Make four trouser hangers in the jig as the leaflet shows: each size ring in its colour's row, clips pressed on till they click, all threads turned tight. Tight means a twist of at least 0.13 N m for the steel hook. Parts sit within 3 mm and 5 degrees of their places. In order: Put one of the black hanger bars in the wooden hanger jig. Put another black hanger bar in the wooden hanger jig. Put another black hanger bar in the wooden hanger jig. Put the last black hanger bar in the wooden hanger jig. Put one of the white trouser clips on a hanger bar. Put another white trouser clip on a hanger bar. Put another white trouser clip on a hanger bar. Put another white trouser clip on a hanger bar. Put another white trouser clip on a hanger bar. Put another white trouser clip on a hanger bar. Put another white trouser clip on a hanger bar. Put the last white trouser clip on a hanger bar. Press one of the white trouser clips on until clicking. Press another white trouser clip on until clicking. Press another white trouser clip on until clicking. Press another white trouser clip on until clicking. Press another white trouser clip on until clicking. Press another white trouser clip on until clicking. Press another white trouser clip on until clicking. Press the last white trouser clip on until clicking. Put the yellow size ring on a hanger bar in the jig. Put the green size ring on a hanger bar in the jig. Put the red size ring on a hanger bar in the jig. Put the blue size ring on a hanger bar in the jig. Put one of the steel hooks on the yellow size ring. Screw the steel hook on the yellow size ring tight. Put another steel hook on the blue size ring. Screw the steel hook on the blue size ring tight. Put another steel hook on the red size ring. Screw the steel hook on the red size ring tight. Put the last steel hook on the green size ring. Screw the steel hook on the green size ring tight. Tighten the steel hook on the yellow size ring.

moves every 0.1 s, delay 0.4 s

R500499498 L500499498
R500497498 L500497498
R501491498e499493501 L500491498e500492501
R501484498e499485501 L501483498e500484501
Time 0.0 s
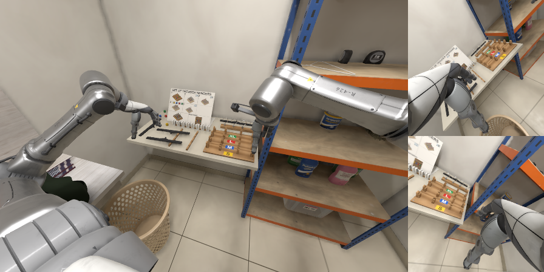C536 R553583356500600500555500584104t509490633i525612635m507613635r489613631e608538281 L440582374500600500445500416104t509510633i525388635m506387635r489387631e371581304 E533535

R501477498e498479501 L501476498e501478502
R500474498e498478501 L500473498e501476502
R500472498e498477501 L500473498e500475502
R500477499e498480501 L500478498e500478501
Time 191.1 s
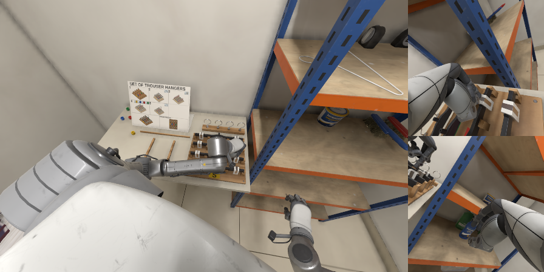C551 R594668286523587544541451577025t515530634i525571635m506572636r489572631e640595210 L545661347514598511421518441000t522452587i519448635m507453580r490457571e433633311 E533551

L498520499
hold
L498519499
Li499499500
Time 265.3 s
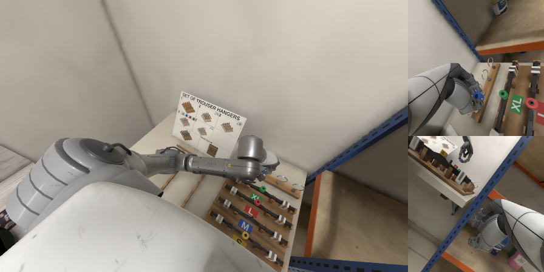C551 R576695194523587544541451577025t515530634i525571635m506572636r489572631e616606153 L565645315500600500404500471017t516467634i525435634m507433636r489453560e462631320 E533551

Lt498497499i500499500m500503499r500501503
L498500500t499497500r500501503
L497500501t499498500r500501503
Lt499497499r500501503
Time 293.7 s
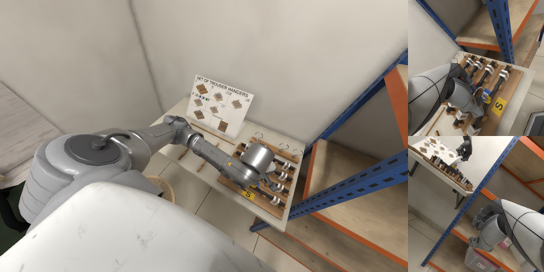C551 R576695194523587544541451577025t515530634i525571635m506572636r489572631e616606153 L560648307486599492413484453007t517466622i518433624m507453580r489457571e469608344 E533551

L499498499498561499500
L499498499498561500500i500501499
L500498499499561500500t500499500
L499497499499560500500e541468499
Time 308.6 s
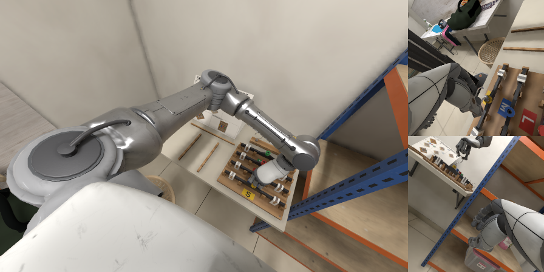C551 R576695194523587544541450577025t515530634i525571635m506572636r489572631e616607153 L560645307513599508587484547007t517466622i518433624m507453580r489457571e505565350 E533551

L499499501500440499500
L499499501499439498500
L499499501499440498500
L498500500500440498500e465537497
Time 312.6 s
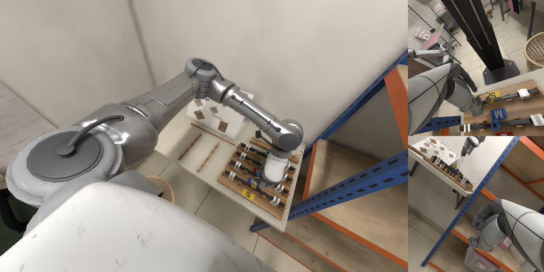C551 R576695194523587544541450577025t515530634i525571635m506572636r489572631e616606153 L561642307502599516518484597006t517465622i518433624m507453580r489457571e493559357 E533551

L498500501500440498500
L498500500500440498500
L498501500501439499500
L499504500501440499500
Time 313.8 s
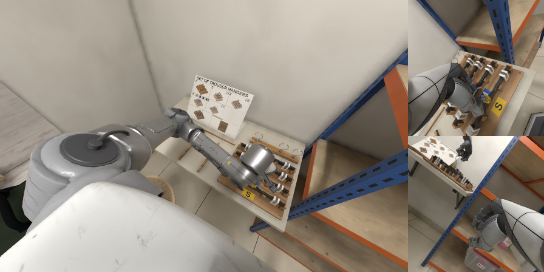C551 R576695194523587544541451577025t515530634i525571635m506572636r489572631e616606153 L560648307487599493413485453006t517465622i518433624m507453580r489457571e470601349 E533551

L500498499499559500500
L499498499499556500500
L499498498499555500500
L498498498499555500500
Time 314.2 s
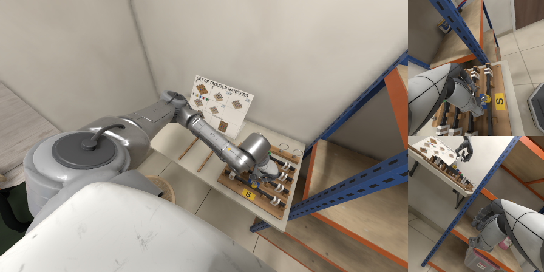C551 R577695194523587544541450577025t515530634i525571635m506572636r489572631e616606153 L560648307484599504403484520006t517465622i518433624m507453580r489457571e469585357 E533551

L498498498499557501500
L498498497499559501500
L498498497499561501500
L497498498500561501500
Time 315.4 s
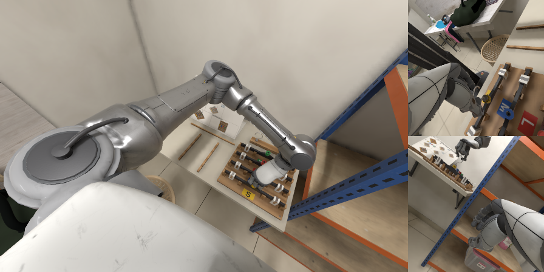C551 R576695194523587544541451577025t515530634i525571635m506572636r489572631e616606153 L560648307515599506592484537007t517466622i518433624m507453580r489457571e510558349 E533551

hold
L498497499500493500500
L499495499500482500500
L499491499500467500500
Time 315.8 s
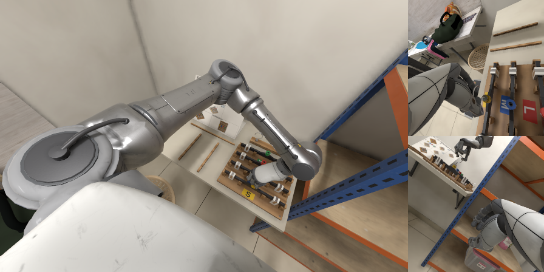C551 R576695194523587544541451577025t515530634i525571635m506572636r489572631e616607153 L560648307515599503598485513006t517465622i518433624m507453580r489457571e513557346 E533551

L499488499500452499500t500501500e479499514
L500487500500443499500e472494518
L500488501499439499500e467496519
L500491501499439499500e463497519
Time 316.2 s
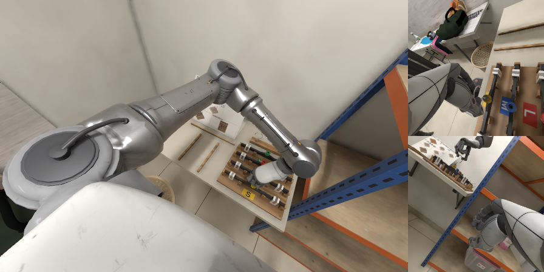C551 R576695194523587544541450576025t515530634i525571635m506572636r489572631e616607153 L560647307514599504596485525006t517465622i518433624m507453580r489457571e512557347 E533551

L500496500499440499500e463497517
L499499500499441499500e466496514
L499499501499444499500
L499499500499447499500e466510510
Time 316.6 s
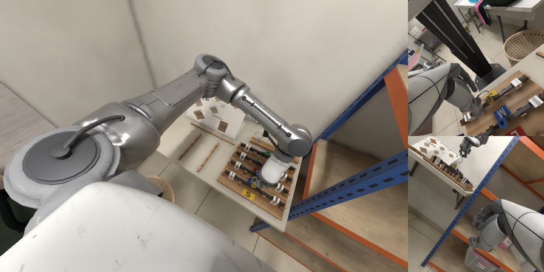C551 R576695194523587544541451577025t515530634i525571635m506572636r489572631e616606153 L561642307508599514549484586006t517466622i518433624m507453580r489457571e501555354 E533551

L499499499499446499500e457549505
L498499500500443498500e454568499
L497500502501440498500
L498500501501440498500
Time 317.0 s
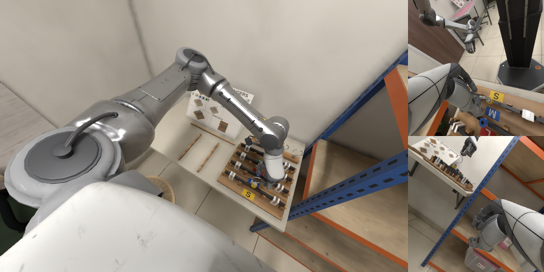C551 R576695194523587544541450577025t515530634i525571635m506572636r489572631e616607153 L561642307494599515467484593007t517466622i518433624m507453580r489457571e487553360 E533551

L499502500501440498500
L499505500501442499500
L499513501501452499500
L499519500502469499500
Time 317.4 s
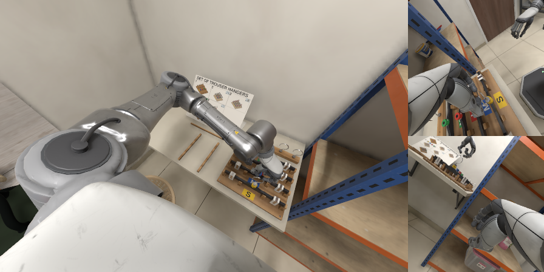C551 R576695194523587544541451577025t515530634i525571635m506572636r489572631e616606153 L560641307485599506409484538007t517466622i518433624m507453580r489457571e471575360 E533551

L499514500502496500500
L499504499501522500500e495484510
L499500499500543500500e492464521
L499499499500555500500
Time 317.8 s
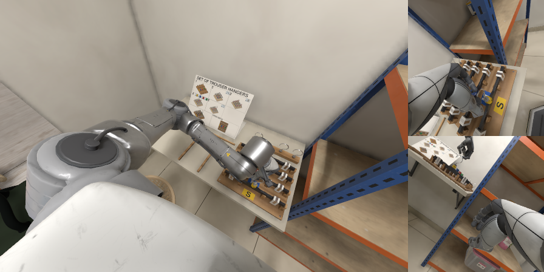C551 R576695194523587544541451577025t515530634i525571635m506572636r489572631e616606153 L560644307486599493410484460007t517466622i518433624m507453580r489457571e470596351 E533551

L499499499500560500500
L499498499499560500500
L500498499499558500500
L500498499499556500500
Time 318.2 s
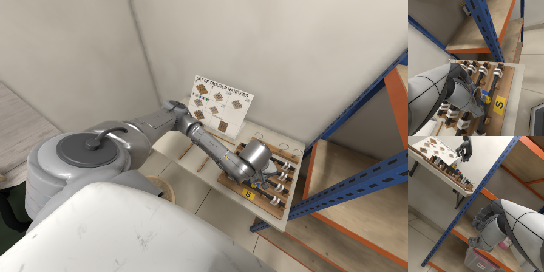C551 R576695194523587544541450577025t515530634i525571635m506572636r489572631e616607153 L560648307485599498403484481007t517466622i518433624m507453580r489457571e469593353 E533551

L499497498499556500500
L498497498499555500500
L498498498499557500500t500499500
L498498498499560501500
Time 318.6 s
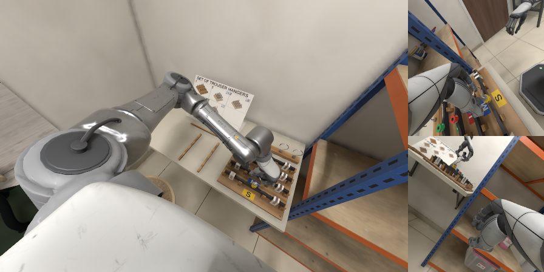C551 R576695194523587544541450577025t515530634i525571635m506572636r489572631e616606153 L560648307488599511423483562007t517466622i518433624m507453580r489457571e476569361 E533551

L498498498500561501500
L498498497500561501500e540500480
L497499498500561502500
L497499499501561502500e534495480
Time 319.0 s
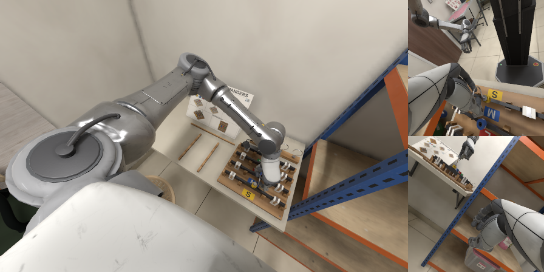C551 R576695194523587544541450577025t515530634i525571635m506572636r489572631e616606153 L560648307500599516492484598007t517466622i518433624m507453580r489457571e491557358 E533551

L498499499501553501500i500501500
L498499499501541501500
L498499500501525501500t500501500
L498499500501511500500i501503499
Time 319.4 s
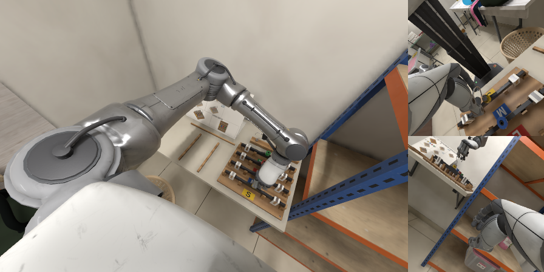C551 R576695194523587544541451577025t515530634i525571635m506572636r489572631e616606153 L560648307512599510572485568006t517465622i518432624m507453580r489457571e505558351 E533551

L498499500t500502500
Lt500502501i501504498
hold
Li501504498
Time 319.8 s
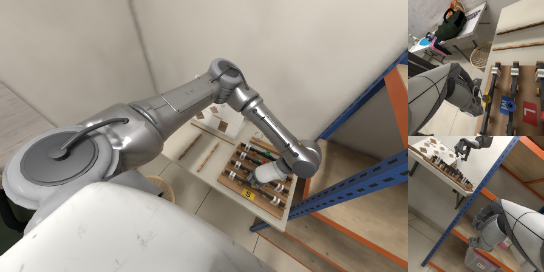C551 R576695194523587544541450577025t515530634i525571635m506572636r489572631e616606153 L560648307515599503598485516006t517464622i518431625m507453580r489457571e513556347 E533551

Lt500502501i501504498
L498498499
Li501505498
hold
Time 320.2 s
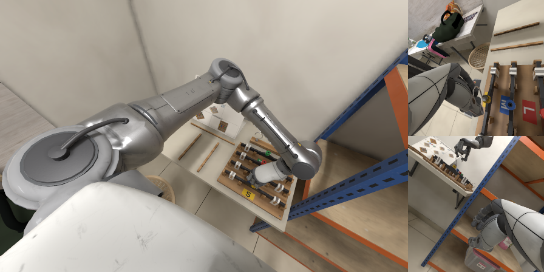C551 R576695194523587544541450577025t515530634i525571635m506572636r489572631e616606153 L560648307515599503598485515007t517465622i518432624m507453580r489457571e513556347 E533551

hold
L499499499500488500500e500500500
L499499499500475500500
L499497499500469500500
L499495499499469500500
L499489500499475500500i500498501
L499483500500480500500t500499499i499497501e491489507
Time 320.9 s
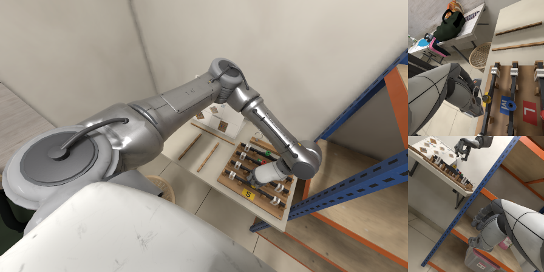C551 R576695194523587544541450577025t515530634i525571635m506572636r489572631e616606153 L560648306515599504596485522006t517466623i518434623m507453580r489457571e513556347 E533551

L499481500500474500500e487488509
L500481499500464499500e479488513
L500485500500455499500e473490515
L499489500499453499500e470492515
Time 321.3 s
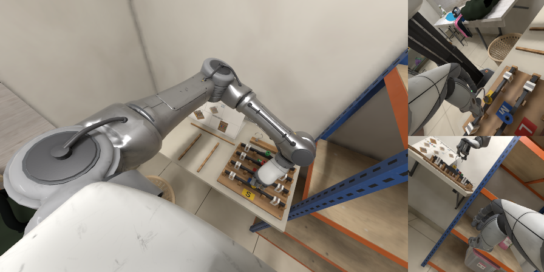C551 R576695194523587544541451577025t515530634i525571635m506572636r489572631e616607153 L560646306512599509579485560006t517467623i519436623m507453580r489457571e507557350 E533551

L498494500499465499500
L498498500499480500500
L499499499499492500500
hold
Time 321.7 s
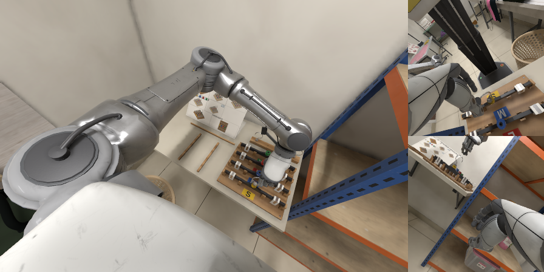C551 R576695194523587544541451577025t515530634i525571635m506572636r489572631e616606153 L561638307506599515539484590006t517466622i518434623m507453580r489457571e499551356 E533551

L499499500500500499500
hold
hold
hold
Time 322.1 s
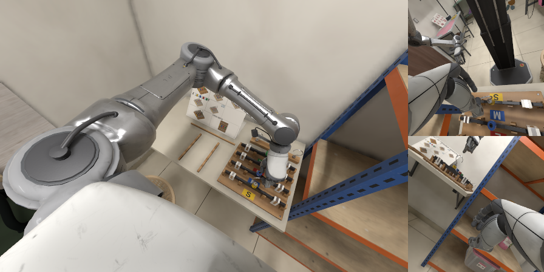C551 R576695194523587544541450577025t515530634i525571635m506572636r489572631e616606153 L561636307500599515505485599006t517466622i518434623m507453580r489457571e493549358 E533551

L502496503499496500500
L505493506499491500500
L508494509498487500500
L510498512498484499500
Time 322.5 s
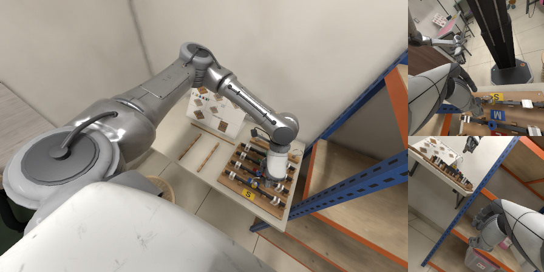C551 R576695194523587544541450577025t515530634i525571635m506572636r489572631e616606153 L561636307501599515505485599006t517466622i518434623m507453580r489457571e492549358 E533551

L516501518497478499500e492502503
L521502523495472499500e491504503
L524505526495467498500e490507503
L524507528495465498500e493507502
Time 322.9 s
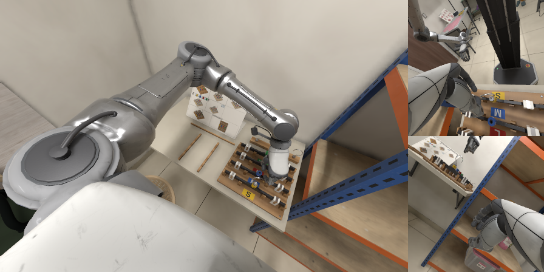C551 R576695194523587544541450577025t515530634i525571635m506572636r489572631e616606153 L563635309499599513494486599006t517466622i518434623m507453580r489457571e491549359 E533551

L524508528494464498500e496505501
L524508528495464498500e497503501
L525508528495464498500e500500500
L525509528495464498500
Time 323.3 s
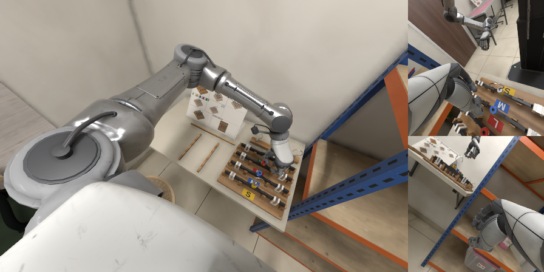C551 R576695194523587544541450577025t515530634i525571635m506572636r489572631e616607153 L572636318496600506456493589006t517466622i518434623m507453580r489457571e487551360 E533551

L525508528495465498500
L524509526495465497500
L524508526495465497500
L523509527495464498500
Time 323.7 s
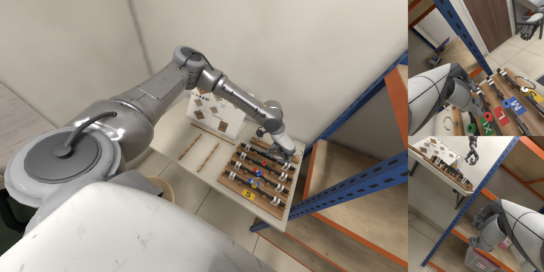C551 R576695194523587544541451577025t515530634i525571635m506572636r489572631e616606153 L583640330496600496416499555006t517466622i518434623m507453580r489457571e487552360 E533551

L523509528496464498500
L524510527496464498500
L524509526496464498500
L523509525496465498500
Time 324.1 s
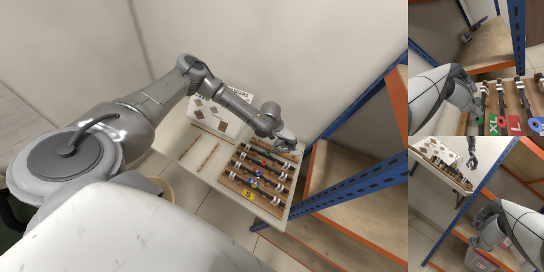C551 R576695194523587544541451577025t515530634i525571635m506572636r489572631e616606153 L594644341503599487400503506006t517466622i518433623m507453580r489457571e487560359 E533551

L520508522497470498500
L516507518497475498500
L513506515498479499500e521512483
L511507512498482499500e521508484
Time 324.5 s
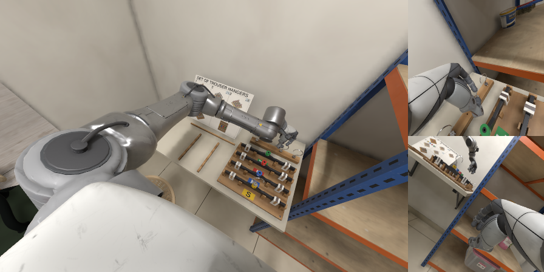C551 R576695194523587544541451577025t515530634i525571635m506572636r489572631e616606153 L605648353512598483411503455006t517466622i518433623m507453580r489457571e489579353 E533551

L509510509499486499500
L505512505500491500500
L502508502
hold
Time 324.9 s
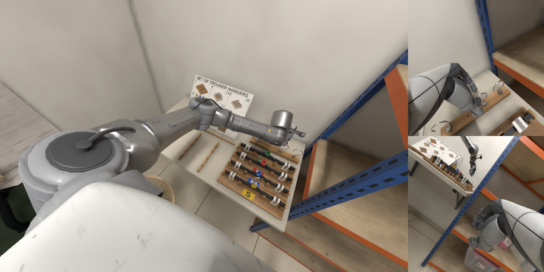C551 R576695194523587544541451577025t515530634i525571635m506572636r489572631e616606153 L613651361520597483434500425006t517466622i518433623m507453580r489457571e497588346 E533551

hold
L498499499500499499500
hold
L498499499500500500500
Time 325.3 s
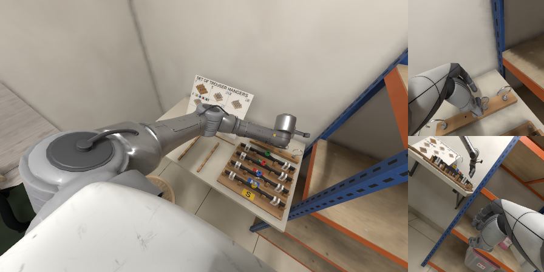C551 R576695194523587544541451577025t515530634i525571635m506572636r489572631e616606153 L616656365522596485446499416006t517466622i518433623m507453580r489457571e503591341 E533551

hold
L499500500
L499509501
L498517501
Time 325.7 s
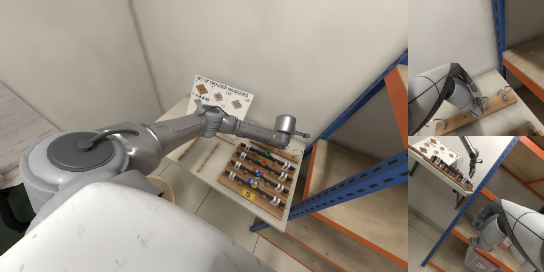C551 R576695194523587544541451577025t515530634i525571635m506572636r489572631e616606153 L616656364523596485446499416006t517466622i518433623m507453580r489457571e503592341 E533551

L498514501
L499506500
hold
hold
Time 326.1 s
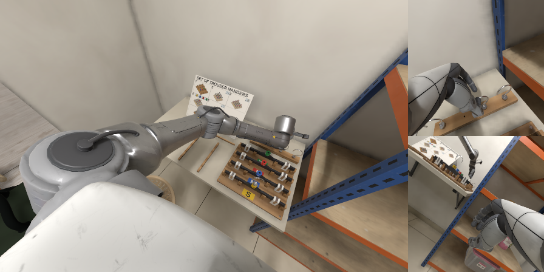C551 R576695194523587544541450577025t515530634i525571635m506572636r489572631e616606153 L616659365522596485446499416006t517466622i518433623m507453580r489457571e503592340 E533551

hold
Lt500497500i500503500
L498499500501501499500t501496500i501504500
Lt501496500i501504500
L498499499500500500500t501495500i501504500
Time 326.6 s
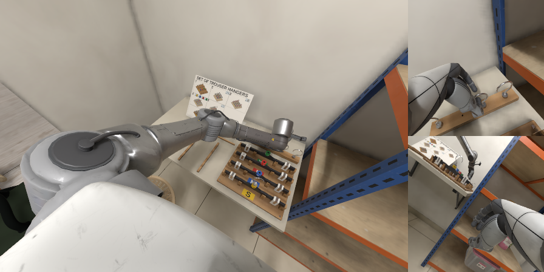C551 R576695194523587544541450577025t515530634i525571635m506572636r489572631e616606153 L616662365523596485446499416006t517466622i518433623m507453580r489457571e504594338 E533551

Lt501496500i500504500
Lt501496500i500504500
Lt501496500i500504500
Lt501496500i501504500
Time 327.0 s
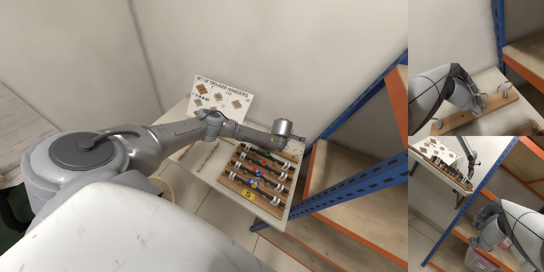C551 R576695194523587544541451577025t515530634i525571635m506572636r489572631e616606153 L616662365523596485445500416000t518462622i519437623m507453580r489457571e503595338 E533551

Lt500498499i500502499
L499497500500499500500t500495497i501506496m500500497r500500498
L499489500r500500497
L498480499500500500500t500497499i500503499m500500496r500500497
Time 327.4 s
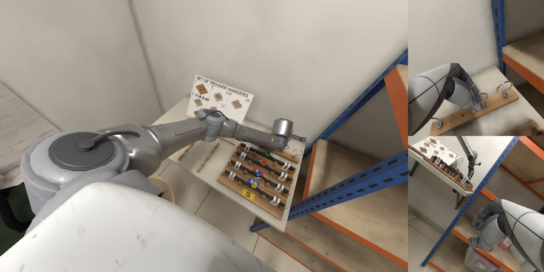C551 R576695194523587544541451577025t515530634i525571635m506572636r489572631e616606153 L616662365523596485446500416000t518457622i519441624m507453580r489457571e504595338 E533551

L494478496500503500500t500495499i500503499m500500497r500500497e493488512
L490482493500505500500i501504498m500500497r500499497e489489514
L488485491500506500500t500493497i501505497m500500497
L486485489499507500500t500492497i501507497m500500497r500499498
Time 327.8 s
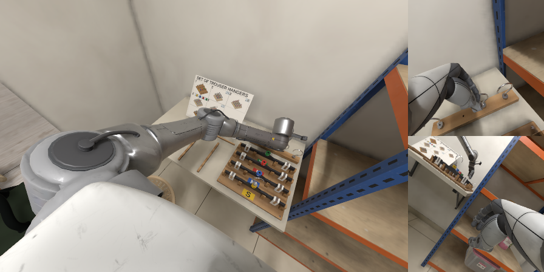C551 R576695194523587544541451577025t515530634i525571635m506572636r489572631e616606153 L616659365523596485446500416000t519456622i520443623m507453578r489457569e503594339 E533551

L482481484499510500500t500491496m500500497r500499498
L475477479500514500500t501491496i502508496m500499497r500499497
L468475473500518500500t501489495i502509495e467482522
L464475469499520500500t501488495i502510495m500499498r500499498e465478522
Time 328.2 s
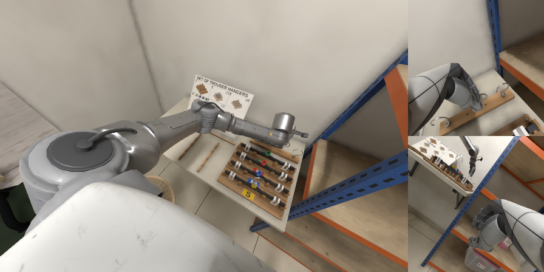C551 R576695194523587544541451577025t515530634i525571635m506572636r489572631e616606153 L613652362522596484440500420000t519456622i520443623m507453574r489456566e498590344 E533551

L461481466499522500500t501488495m500500498r500499498
L459487464499524501500
L458493464499525501500
L459497464499525501500e472480511
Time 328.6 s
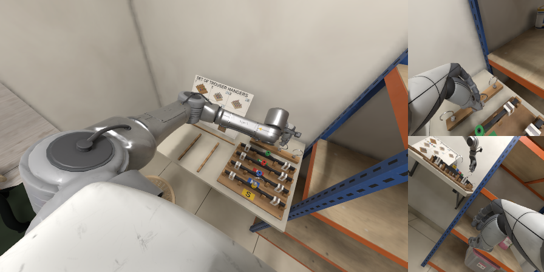C551 R576695194523587544541450577025t515530634i525571635m506572636r489572631e616606153 L602643352518596480425501434000t519456622i520443623m507452570r489455562e486585352 E533551

L459500464499524501500e476480509
L462499466499522500500e480479508
L469499473498518500500e486482506
L478500481499513501500e492486504
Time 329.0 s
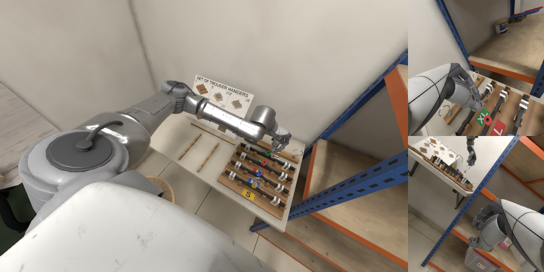C551 R576695194523587544541450577025t515530634i525571635m506572636r489572631e616606153 L585638337510596476407501463000t519455623i520443624m507452569r489454561e471578359 E533551

L488500490499507501500
hold
hold
hold
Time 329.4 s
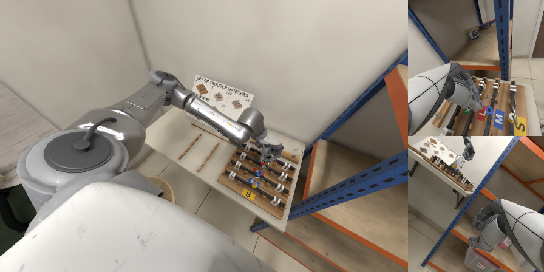C551 R576695194523587544541450577025t515530634i525571635m506572636r489572631e616606153 L571638324503596473400501491000t519455623i520443624m507452569r489454561e462571362 E533551

hold
L498499499
hold
hold
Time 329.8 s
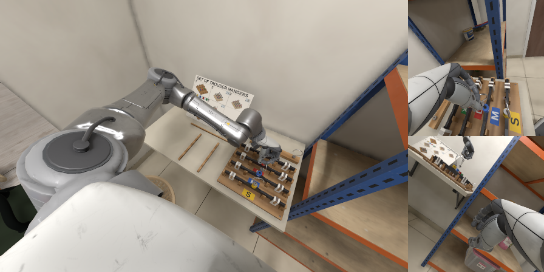C551 R576695194523587544541451577025t515530634i525571635m506572636r489572631e616606153 L569638322501596473400500495000t519455623i520443624m507452569r489454561e461569362 E533551

hold
L498500499
L498500498
L498501497
L497502497
L497503497
L498503498
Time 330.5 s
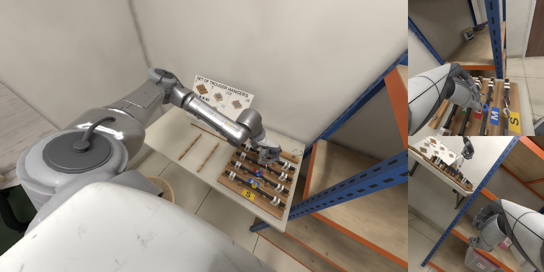C551 R576695194523587544541451577025t515530634i525571635m506572636r489572631e616607153 L569638322501596473400500495000t519455623i520443624m507452569r489454561e461569363 E533551

L498503499
L498503499
L499503500
L499502500
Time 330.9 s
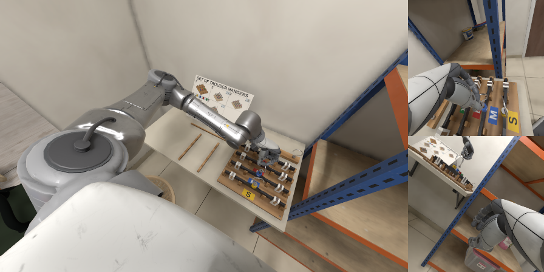C551 R576695194523587544541451577025t515530634i525571635m506572636r489572631e616607153 L568640321501596473400500495000t519455623i520443624m507452569r489454561e461571362 E533551

hold
L498501499
hold
L498501500
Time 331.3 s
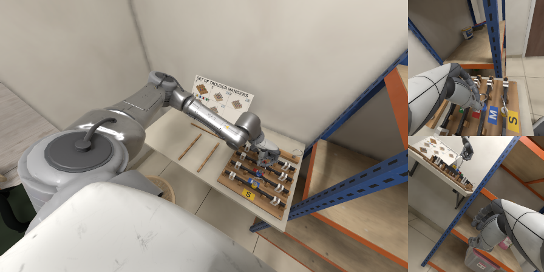C551 R576695194523587544541451577025t515530634i525571635m506572636r489572631e616607153 L568641321501596473400500495000t519455623i520443624m507452569r489454561e461572362 E533551

hold
L499500500
hold
hold
